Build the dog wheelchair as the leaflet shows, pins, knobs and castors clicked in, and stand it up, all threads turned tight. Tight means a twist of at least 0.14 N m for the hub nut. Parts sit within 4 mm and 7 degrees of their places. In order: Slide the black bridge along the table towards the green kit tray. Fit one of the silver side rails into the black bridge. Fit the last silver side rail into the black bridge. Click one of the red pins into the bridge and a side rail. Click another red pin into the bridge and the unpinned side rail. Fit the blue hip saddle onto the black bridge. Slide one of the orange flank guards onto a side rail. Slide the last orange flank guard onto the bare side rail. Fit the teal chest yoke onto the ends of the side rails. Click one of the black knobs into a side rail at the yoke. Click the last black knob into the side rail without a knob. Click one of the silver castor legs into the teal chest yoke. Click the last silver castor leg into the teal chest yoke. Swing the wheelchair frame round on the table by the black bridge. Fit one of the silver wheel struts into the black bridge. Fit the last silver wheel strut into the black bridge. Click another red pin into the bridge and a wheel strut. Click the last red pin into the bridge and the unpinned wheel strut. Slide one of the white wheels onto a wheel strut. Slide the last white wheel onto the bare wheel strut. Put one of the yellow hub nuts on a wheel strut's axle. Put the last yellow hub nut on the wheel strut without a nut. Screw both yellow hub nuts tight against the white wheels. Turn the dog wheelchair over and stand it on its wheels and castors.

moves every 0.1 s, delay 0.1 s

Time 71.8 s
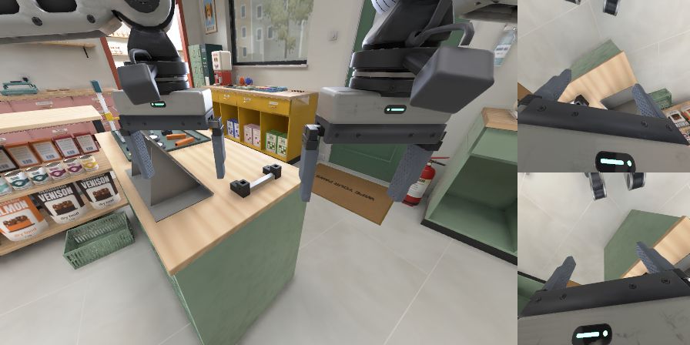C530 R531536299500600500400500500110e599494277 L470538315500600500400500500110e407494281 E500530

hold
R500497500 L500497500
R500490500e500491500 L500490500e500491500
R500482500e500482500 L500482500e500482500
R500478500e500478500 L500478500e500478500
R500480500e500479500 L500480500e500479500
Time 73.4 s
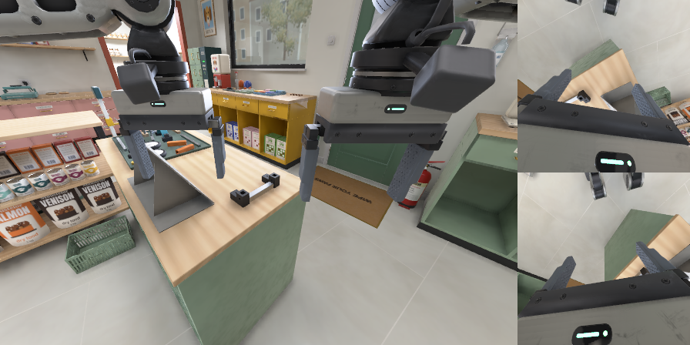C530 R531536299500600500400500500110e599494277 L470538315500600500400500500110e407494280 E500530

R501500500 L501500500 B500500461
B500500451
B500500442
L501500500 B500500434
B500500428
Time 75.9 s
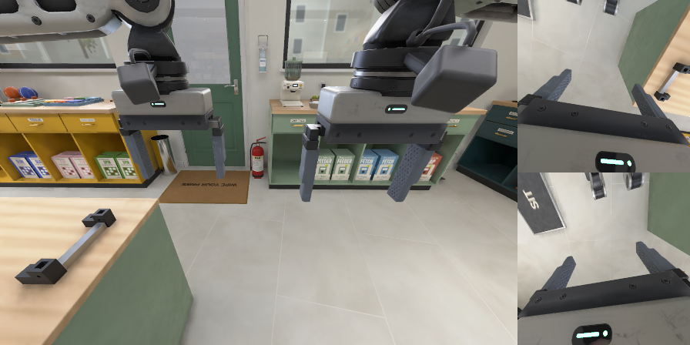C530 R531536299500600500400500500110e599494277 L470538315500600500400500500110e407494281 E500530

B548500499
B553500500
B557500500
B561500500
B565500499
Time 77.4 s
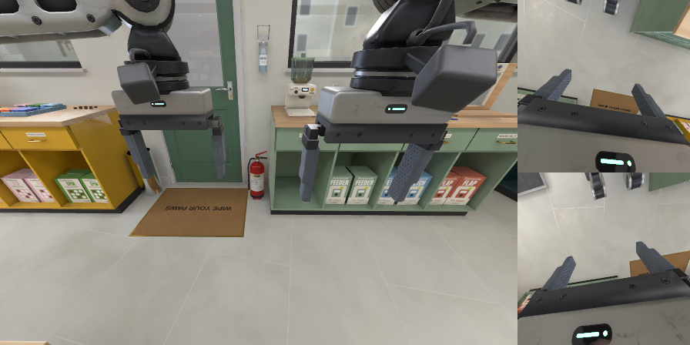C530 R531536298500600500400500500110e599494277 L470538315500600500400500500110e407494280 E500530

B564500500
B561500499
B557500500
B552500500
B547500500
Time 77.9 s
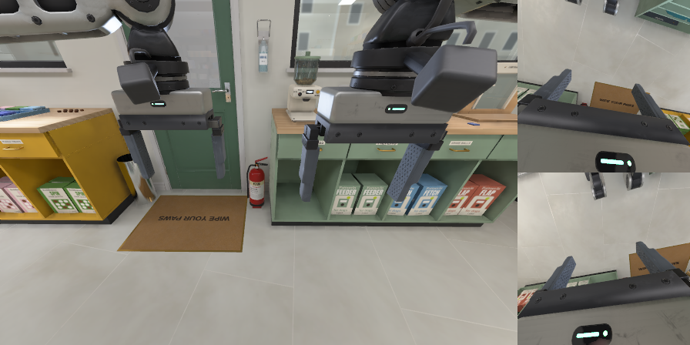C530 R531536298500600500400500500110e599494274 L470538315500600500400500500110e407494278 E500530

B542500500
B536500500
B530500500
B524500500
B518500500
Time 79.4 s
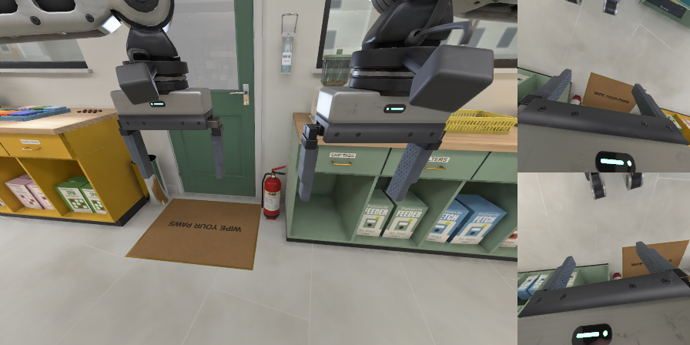C530 R531536299500600500400500500110e599494277 L470538315500600500400500500110e407494281 E500530

B536502555
B539502560
B541502565
B544503569
L499500500 B547503573
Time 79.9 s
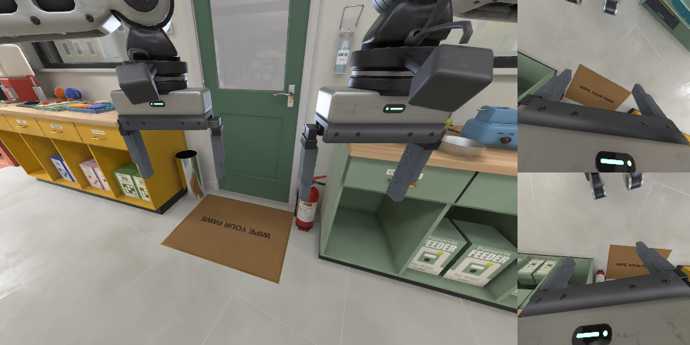C530 R531536299500600500400500500110e599494277 L470538315500600500400500500110e407494280 E500530

B549503576
B551504579
B553504582
B554504584
B554504585
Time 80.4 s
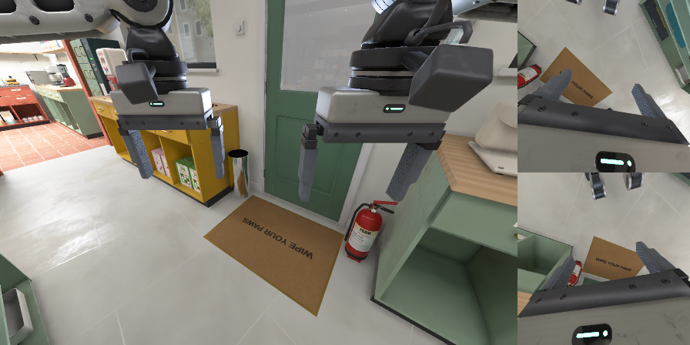C530 R531536299500600500400500500110e600494271 L470538315500600500400500500110e409494280 E500530

R499500500 B555505585
B555505585
B554504585
B553504584
B553504582
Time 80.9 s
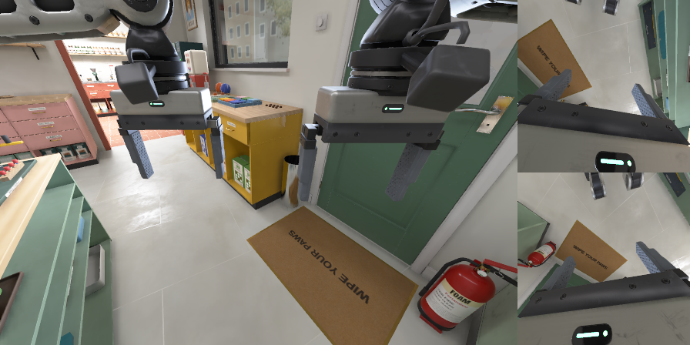C530 R531536299500600500400500500110e600493271 L470538315500600500400500500110e409494280 E500530

B552504580
R500500500 B550503577
B547503574
B545503570
B542503566
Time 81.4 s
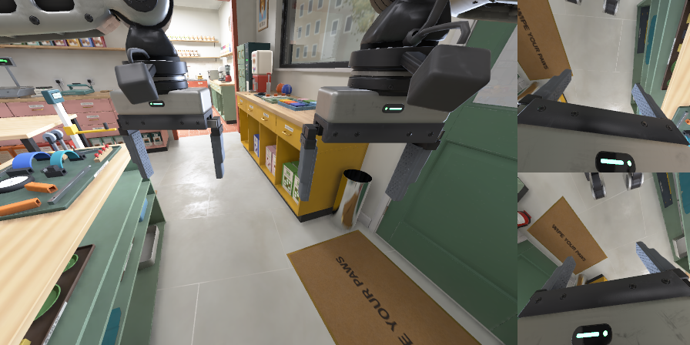C530 R531536299500600500400500500110e600493272 L470538315500600500400500500110e409494280 E500530

B539502561
B536502556
B532501550
B528501545
R501500499 B525501539
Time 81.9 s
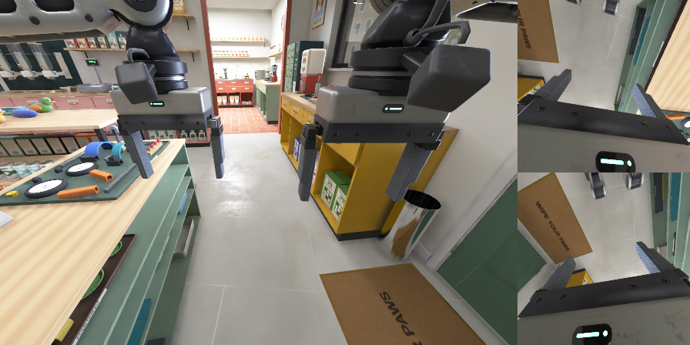C530 R531536299500600500400500500110e600493274 L470538315500600500400500500110e408494280 E500530

B521501532
L501500500 B516500525
B511500518
B507500511
B505500505
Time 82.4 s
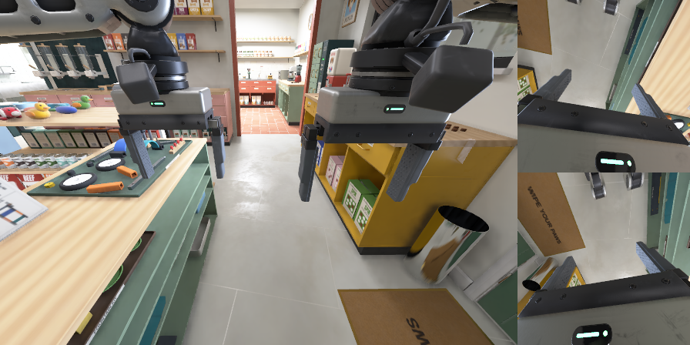C530 R531536299500600500400500500110e599494276 L470538315500600500400500500110e407494280 E500530

B511500501
B524500499
B538500499
B545500500
B541500501
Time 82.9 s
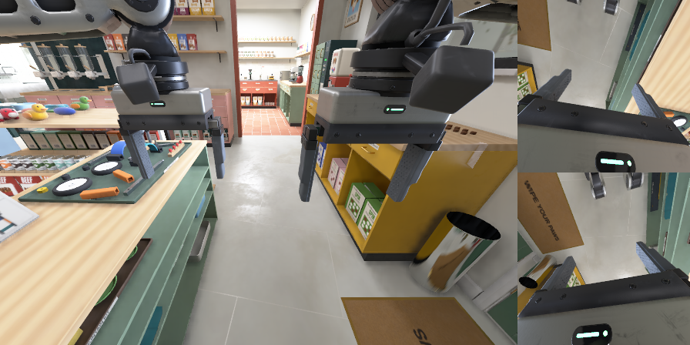C530 R531536299500600500400500500110e599494277 L470538315500600500400500500110e407494281 E500530

B528500500
hold
hold
hold
hold
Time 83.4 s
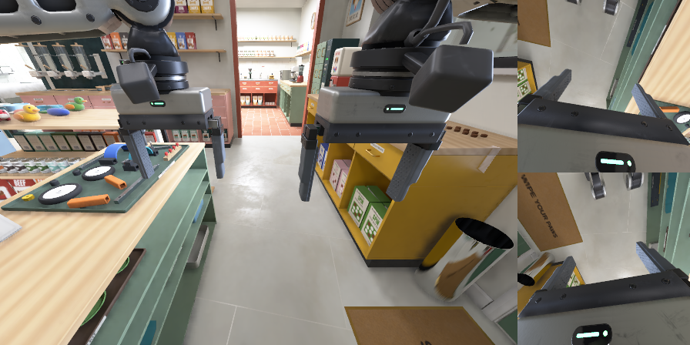C530 R531536299500600500400500500110e599494277 L470538315500600500400500500110e407494281 E500530

hold
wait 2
E494511
E483532
E473551
E472553
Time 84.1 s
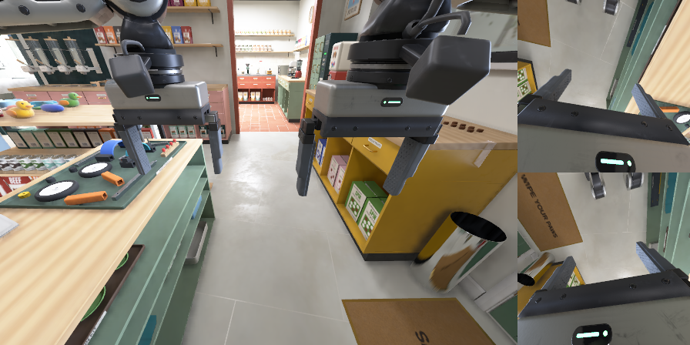C532 R529535300500600500400500498110e598493279 L468537314500600500400500497110e406493279 E499533

hold
hold
hold
hold
hold
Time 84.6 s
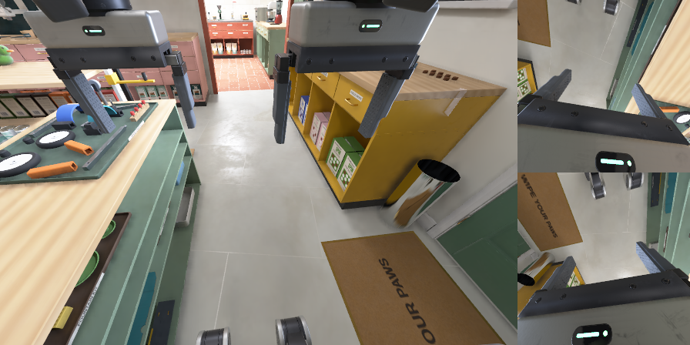C543 R523532304500600500401500488110e592489290 L460533313500600500401500488110e402490271 E493543

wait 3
L500500501501500500500
L500501504502500500500
L499501507504500500500
L498502511506500500500
L497502515508500500500
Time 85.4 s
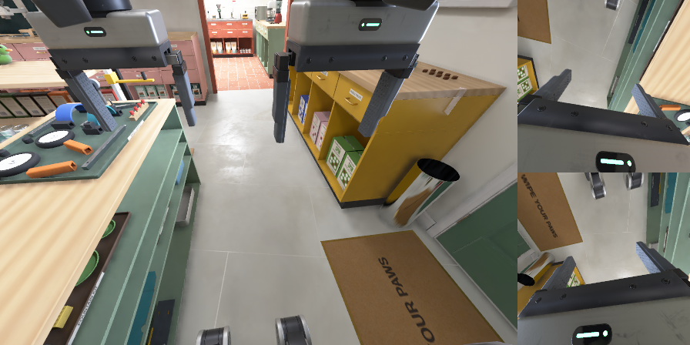C543 R522532304500600500401500488110e592489290 L460533314500600503401500488110e402490271 E493543

L497502519510500501500
L497501522512501501500
L496500525514502501500
L495498527516502501500
L495496530518503501500
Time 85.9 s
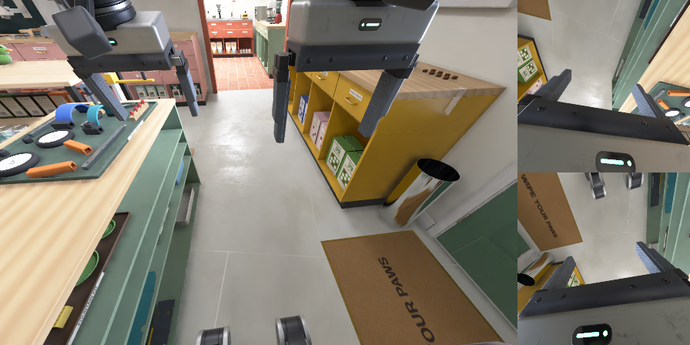C543 R522532304500600500401500488110e592489290 L458534326499597525401502490110e400491271 E493543

L496493532519504501500
L496490533521505502500
L496487534523506503500
L497483534524507503500
L499479533524508504500
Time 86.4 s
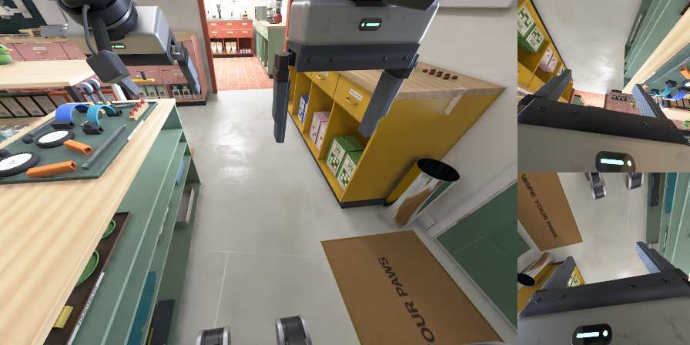C543 R522532304500600500401500488110e592489290 L455530342499583556400500498110e397493270 E493543

L501475530525510505500
L504471527527512506500
L507468522528513507500
L511466517528515509500e493504495
L514464512528517512500e493504494
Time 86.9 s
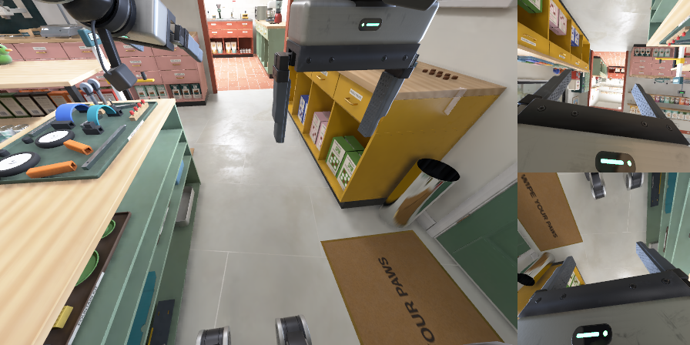C543 R522532304500600500401500488110e592489290 L457514358509544590403485517110e394497268 E493543

L516461506529518514500e492506494
L518461499530519517500e490509494
L520464491530520520500e490509493
L522469484530520523500e490509492
L523475478530520526500e490509492
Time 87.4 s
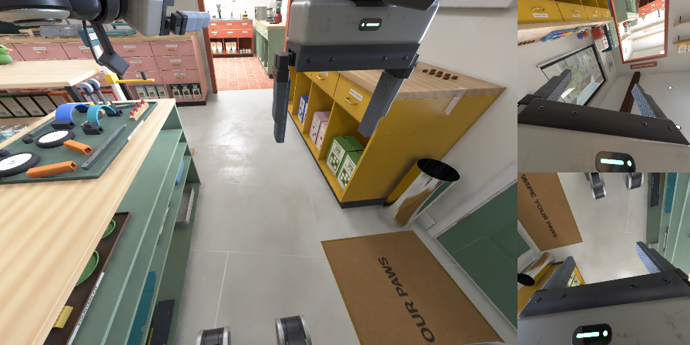C543 R522532304500600500401500488110e592489290 L466496359533504594420448530110e390500265 E493543

L523482473531520529500e489510491
L522491469532519532500e490510491
L520502467532517535500
L516512467531515536500
L511522469529514537500
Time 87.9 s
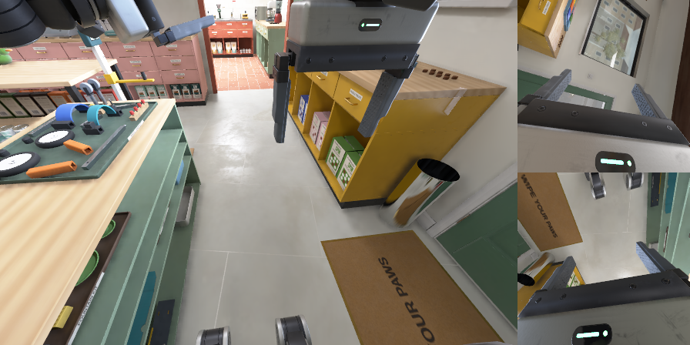C543 R522532304500600500401500488110e592489290 L478489344568484572472404506110e384504260 E493543

L507531472527513538500
L501539476526512539500e492509490
L493544480525511540500e492511490
L485549486523509540500e493510490
L479549491520508539500e493509490
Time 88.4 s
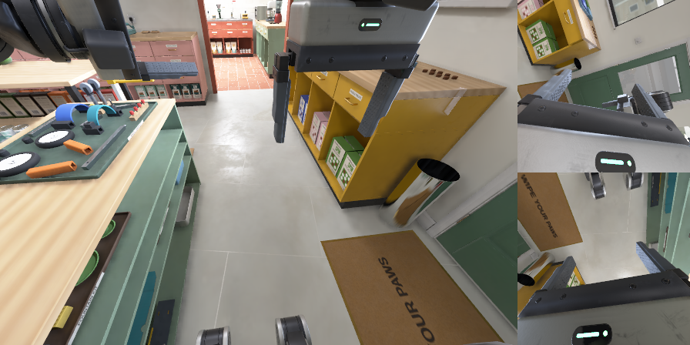C543 R522532304500600500401500488110e592489290 L480507330586511551536418456110e380509254 E493543

L473549496518507539500e494508491
L466546500516505538500e495506490
L461543502514504537500e495507490
L457538504513503536500e495507490
L454533506511501535500e496505491
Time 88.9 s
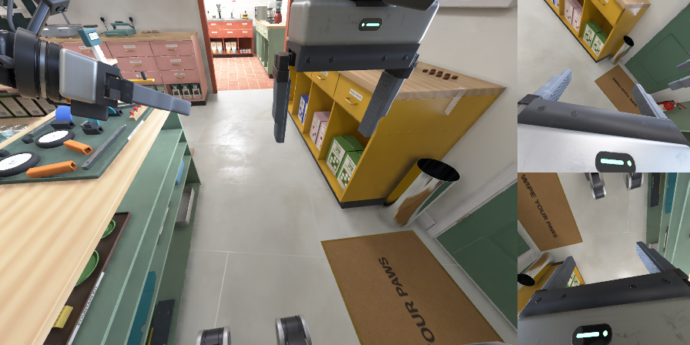C543 R522532304500600500401500488110e592489290 L461534328565555552570483430110e376514248 E493543

L452528506509500533500e497505492
L452522505507499531500e497506493
L453517504505498528500
L455512504504498526500
L458509503504497524500
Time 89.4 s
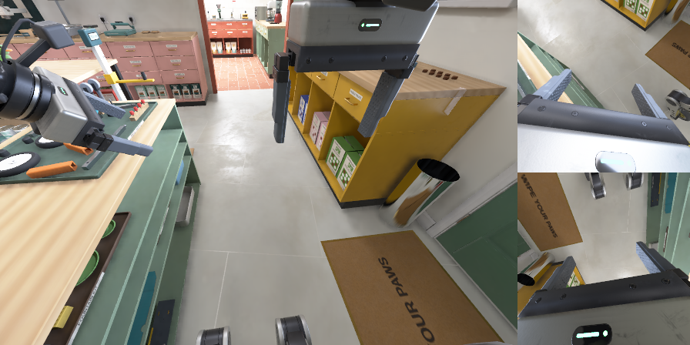C543 R522532304500600500401500488110e592489290 L436547331527574562565534432110e374517244 E493543

L461506502503497522500
L465503500502497519500
L469501499501496516500
L474500499501497513500
L479499499501498511500
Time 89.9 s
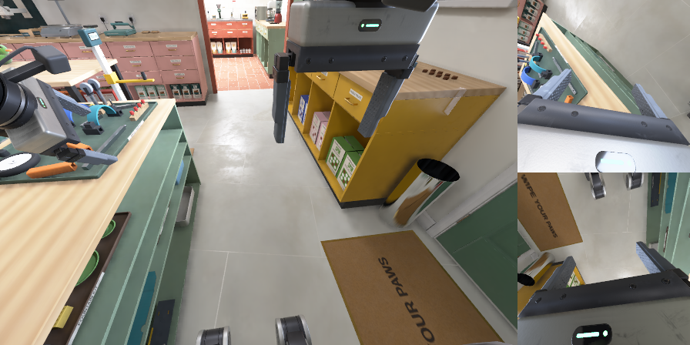C543 R522532304500600500401500488110e592489290 L417549331496575566552558437110e373519240 E493543

L483499499500498508500
L489499499500498506500
L494500500
L498500500
hold
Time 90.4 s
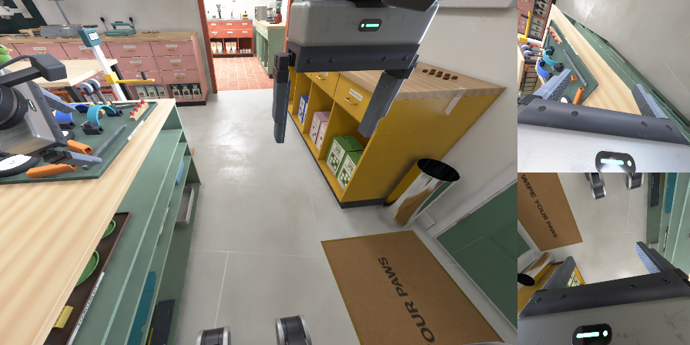C543 R522532304500600500401500488110e592489290 L410548331486574566547564438110e373519239 E493543

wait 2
B503500501
B510500503
L500501501500500501500 B519500505
L500501501 B527500506
B535500508
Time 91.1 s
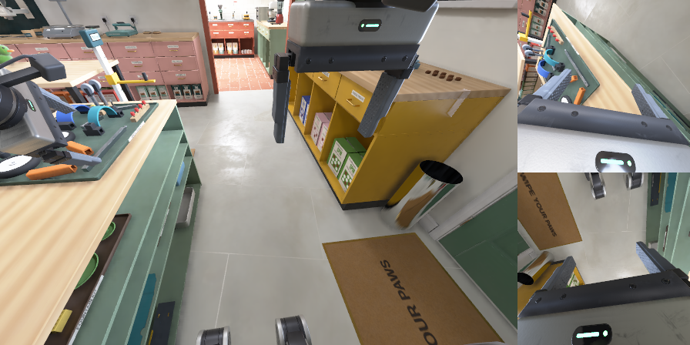C543 R522532304500600500401500488110e592489291 L410548331486574566546564439110e373519239 E493543

B541500510
B548501511
B553501512
B558501514
B562501515
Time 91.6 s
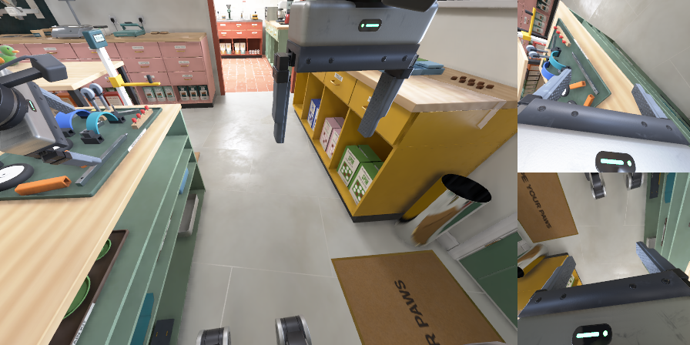C543 R522532304500600500401500488110e592489290 L410548331486574566546564439110e373519239 E493543

B566501516
B569501517
B571501517
B572501517
B572501517
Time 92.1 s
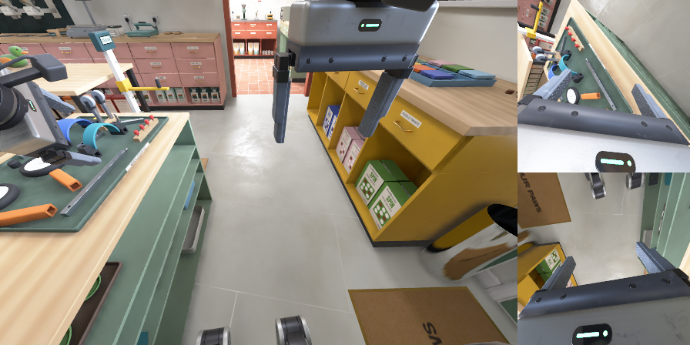C543 R522532304500600500401500488110e592489290 L410548331486574566546564439110e373519239 E493543

B572501517
B570501517
B568501517
B564501516
B560501514
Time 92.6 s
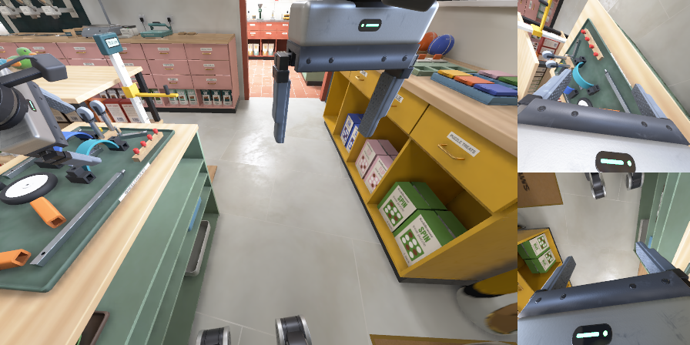C543 R522532304500600500401500488110e592489290 L410548331486574566546564439110e373519239 E493543

B556501513
B550501512
B544500511
B537500509
B531500507
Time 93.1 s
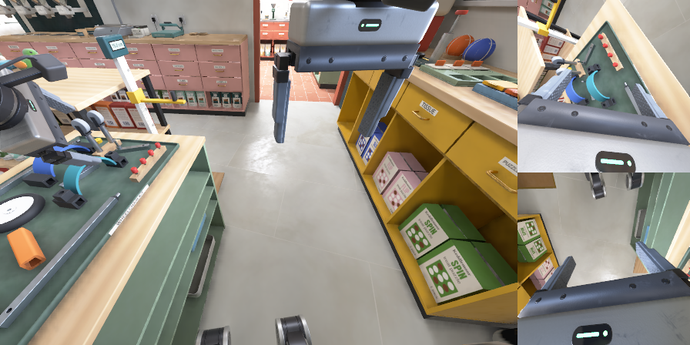C543 R522532304500600500401500488110e592489290 L410549331486574566546564438110e373519239 E493543

B523500505
B515500504
B507500502
B502500503
B500500507
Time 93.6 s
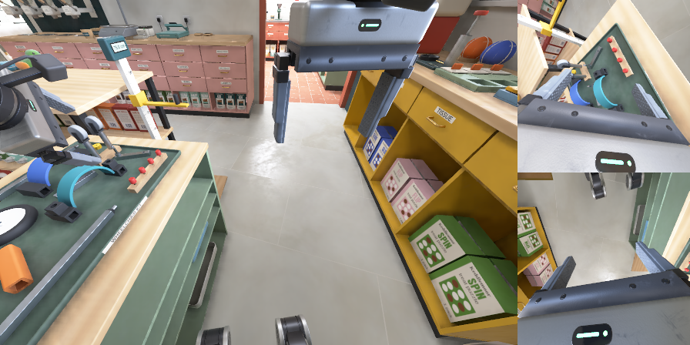C543 R522532304500600500401500488110e592489290 L410548331486574566546564438110e373519239 E493543

B500500515
B500500522
L499500500 B500500529
B500500536
R499500500 L499500499 B500500542
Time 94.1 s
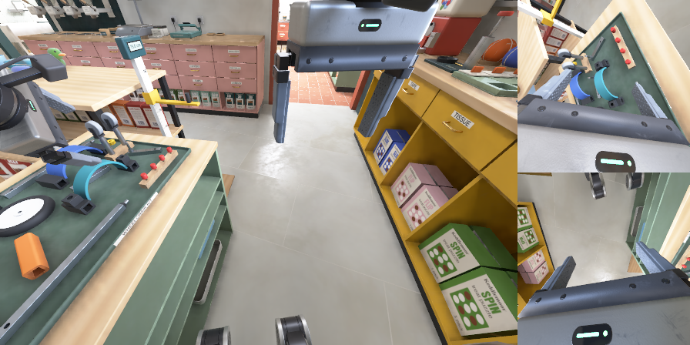C543 R522532304500600500401500488110e592489290 L410548331486574566546564439110e373519239 E493543

B501500548
B501500554
B500500560
B500500564
L499500499500499500500 B500500569
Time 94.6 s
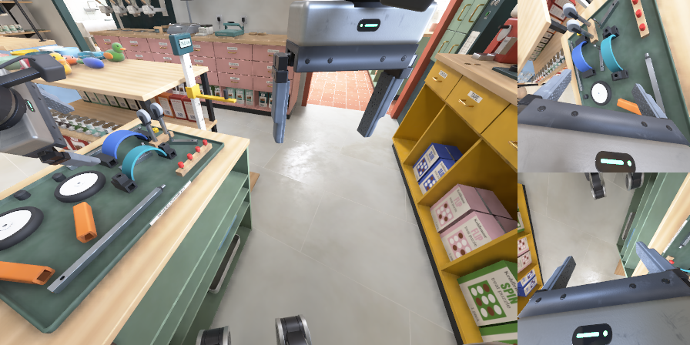C543 R522532304500600500401500488110e592489290 L410548330486574566546564439110e373519239 E493543

B500500573
B500500576
B500500579
B500500582
B500500583
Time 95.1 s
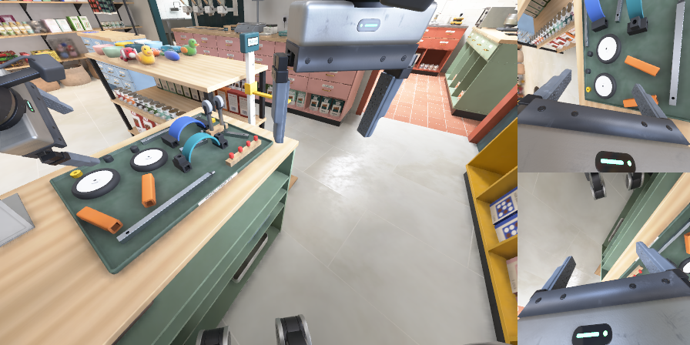C543 R522532304500600500401500488110e592489290 L410548330485574566547564439110e373519239 E493543

R499500500 B500500584
B500500585
B500500586
B500500585
B500500583
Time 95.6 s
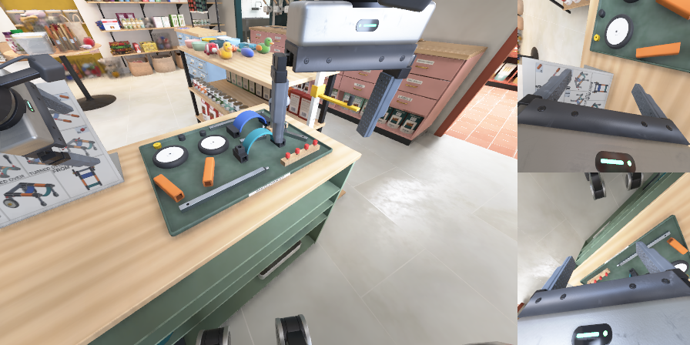C543 R522532304500600500401500488110e592489291 L410548330485574566547564439110e373519239 E493543

B500500581
B500500579
B500500576
B500500573
B500500569
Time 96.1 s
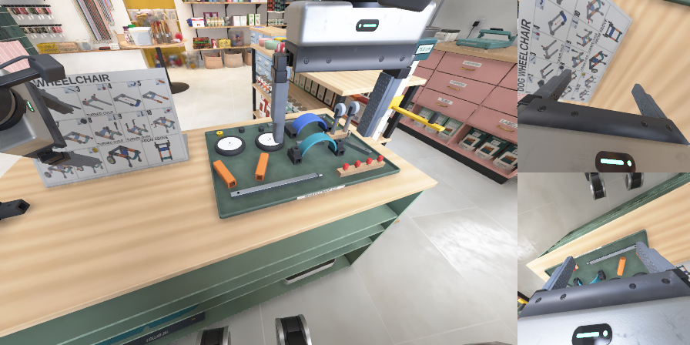C543 R522532304500600500401500488110e592489291 L410548330485574566547564439110e373519239 E493543

R501500500 B500500564
B500500559
L501500501 B500500553
B500500548
B500500542
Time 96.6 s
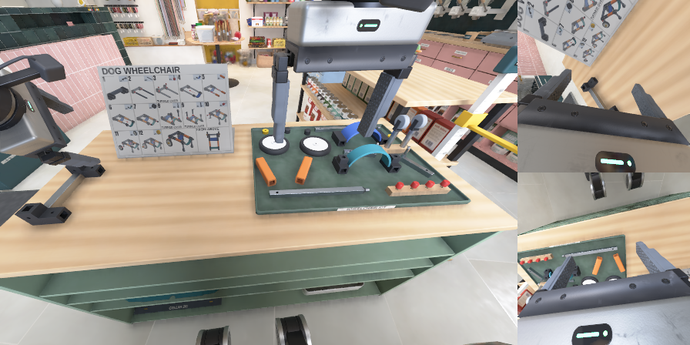C543 R522532304500600500401500488110e592489291 L410548330485574566547564439110e373519239 E493543

B500500535
B500500528
B500500521
B500500515
R501500500 L501500501500501500500 B500500508
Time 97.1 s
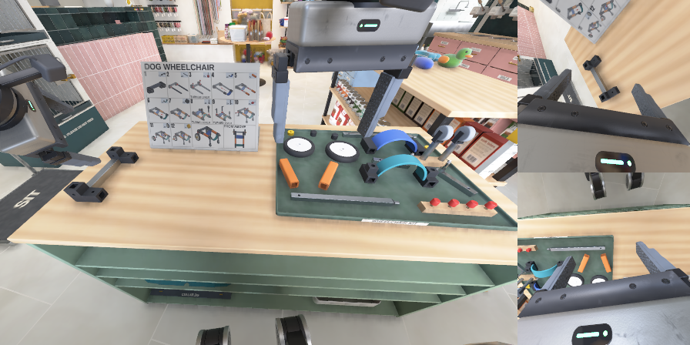C543 R522532304500600500401500488110e592489291 L410548330485574566547564439110e373519239 E493543

hold
hold
hold
hold
R502503501500503500460 L497503501499498498460
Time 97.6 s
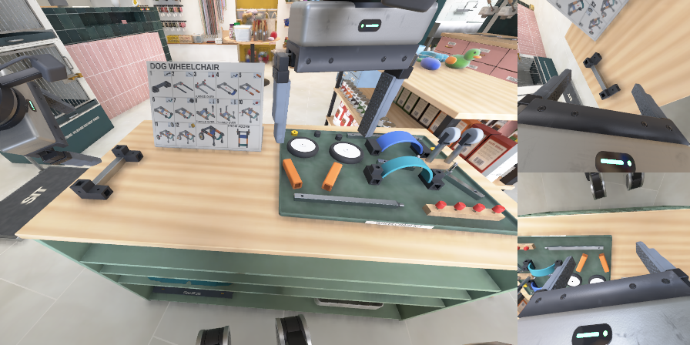C543 R522532304500600500401500488110e592489290 L410548331486574566546564439110e373519239 E493543

R506507503499507501460 L493507503498495496460
R511513506498513502460 L486514507496490493460
R515519509497519503464 L480520510494486490480
R519525511496525504500 L474526512492481486500
R522529512495528505500e526519490 L470530514490478484500
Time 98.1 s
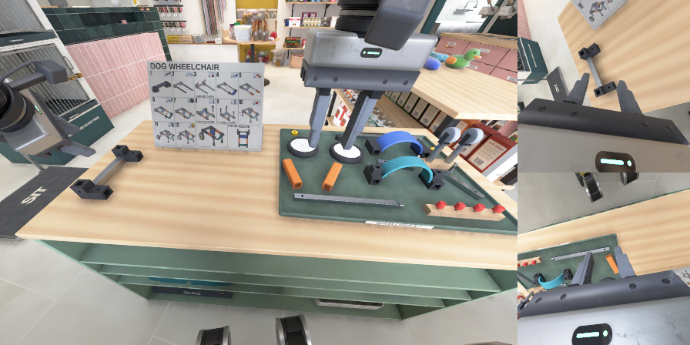C543 R527537306497600498400497506038e597493290 L404554333485579560560555442050e373520241 E493543

R523530513495529505500 L468531515490477483500
R524529513495530505500 L468531515490477483500
R523529513495530504500 L469531514490477483500
R523529514496530504500 L471530514491478484500
R523530514496530504500 L473526513492480486500
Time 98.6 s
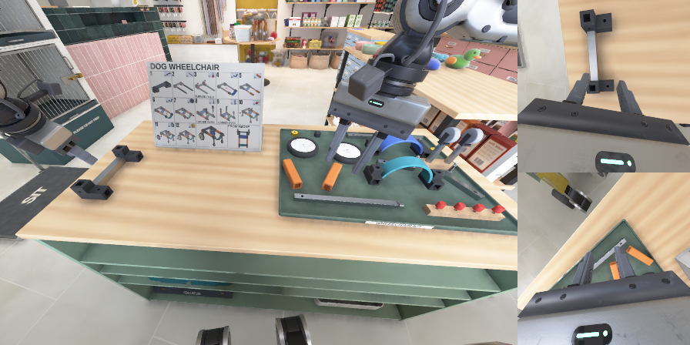C543 R540555314484599493422492562038e611505284 L386572342493593536594518472050e375521250 E493543

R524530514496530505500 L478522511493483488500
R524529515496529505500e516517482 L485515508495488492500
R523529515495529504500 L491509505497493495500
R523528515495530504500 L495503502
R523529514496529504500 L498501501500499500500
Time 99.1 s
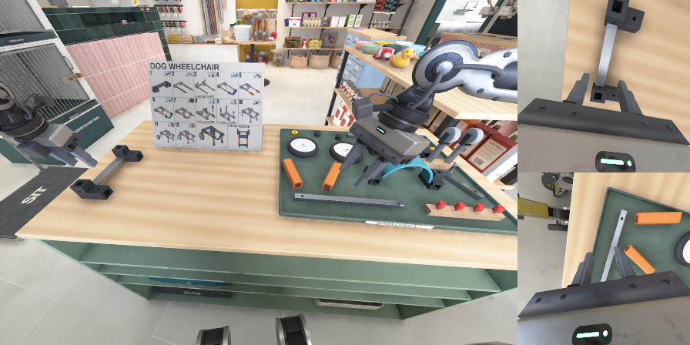C543 R553570322473596496467495594038e620515275 L377581346502597526600499494050e379524260 E493543

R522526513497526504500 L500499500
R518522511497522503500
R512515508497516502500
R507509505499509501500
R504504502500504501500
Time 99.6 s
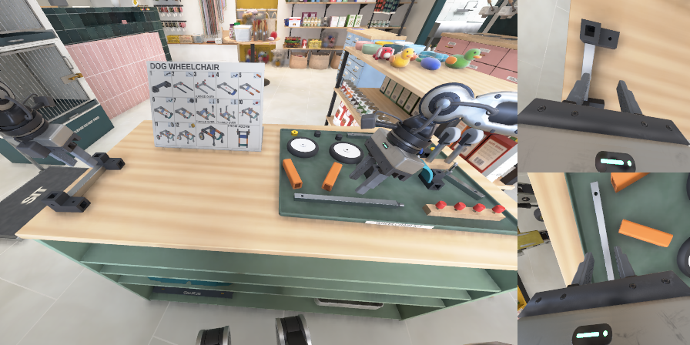C543 R561581327467594502506500600038e624523270 L377581346502597526600500494050e379524260 E493543

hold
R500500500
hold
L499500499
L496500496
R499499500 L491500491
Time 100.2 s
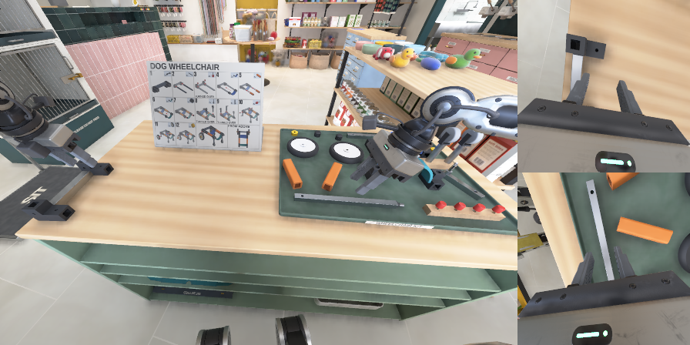C543 R562583328466594503510500600038e624523269 L377581346502597526600500494050e379524260 E493543

L483500481500499500500
L476500473500498500500
L473501470500497500500
L474501471
L480500478500499499500
